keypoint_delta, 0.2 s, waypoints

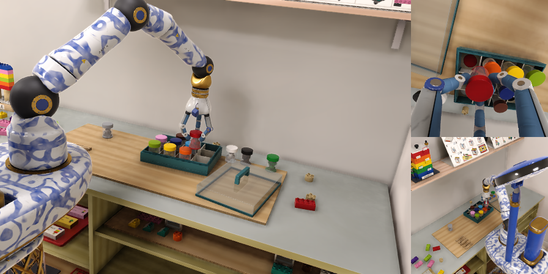R 11 488 1256, -1 100 -1, -80 0 60, 37, tips 0 -27 145, 23 14 145, -23 14 145. Base. Camera 625, 3 36 93, 100 -10 0

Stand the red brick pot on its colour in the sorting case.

R524501486490500510514501492t500520492i477486488m522486488 B500500500
